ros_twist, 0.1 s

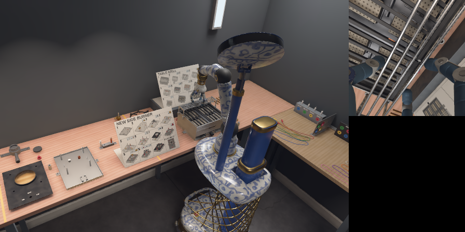R 462 -71 180, -1 0 -100, 100 0 -1, 67, tips 0 -46 147, 33 20 146, -33 20 146. Base. Camera -816 1087 1202, 66 -49 -57, -55 -83 8

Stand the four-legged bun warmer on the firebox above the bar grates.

twist: {linear: {x: 0.000, y: 0.000, z: 0.000}, angular: {x: 0.00, y: 0.00, z: 0.00}}
gripper: {position: 0.073}
thumb: {thumb_x: 0.000, thumb_y: -0.015, thumb_z: 0.000}
index: {index_x: 0.028, index_y: 0.013, index_z: 0.000}
middle: {middle_x: -0.038, middle_y: 0.017, middle_z: 0.000}
cmd_vel: {linear: {x: 0.000, y: 0.000}, angular: {z: 0.00}}
